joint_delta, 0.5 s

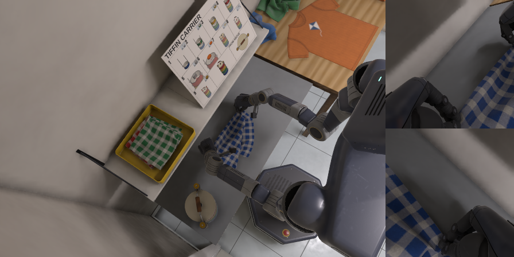R joints -28 12 44 57 20 -35 -42, 498 -187 17, -1 6 -100, 98 20 0, 0, tips 15 45 125, 24 50 126, 5 53 126, -10 43 56, -22 41 51. L joints -19 11 19 65 32 -46 -45, 502 84 79, 0 -16 -99, -86 50 -8, 0, tips 17 -38 125, 23 -46 124, 8 -49 126, -10 -43 56, -22 -41 51. Torso joints 807. Base. Camera 206 372 1484, 29 -21 -93, -82 -56 -13

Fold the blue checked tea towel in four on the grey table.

R471413481638580449505500t502520492i497492497m500489495r500500500l500500500 L462410481603497544585500t500481493i498505498m497510494r500500500l500500500 B500500500
